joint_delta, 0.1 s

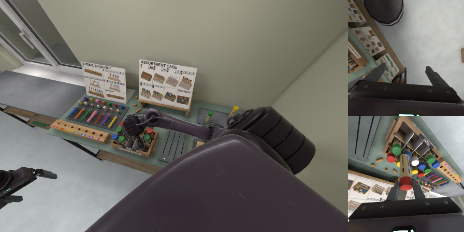R joints 14 23 -34 114 -43 -89 93, 499 -111 1069, 55 -13 -82, 23 97 0, 34. L joints 95 55 -113 86 -71 4 122, 510 344 1067, 0 0 -100, 0 100 0, 110. Torso joints 931. Base. Head -41 54. Camera 111 -46 1632, 44 -38 -81, -65 -76 0

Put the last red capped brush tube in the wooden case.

R572453432430519496509496 L500501500501501500500500 B500500500
